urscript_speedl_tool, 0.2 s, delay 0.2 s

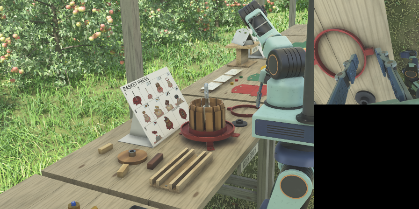R 511 656 1914, -16 98 10, 84 19 -51, 44. Base. Camera 1509, -2 31 95, 100 6 0

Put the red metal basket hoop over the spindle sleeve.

speedl(in_tool([-0.001, 0.006, 0.037, 0.00, 0.00, 0.00]), a=5)
rq_move(173)
set_base([0.000, 0.000, 0.00])
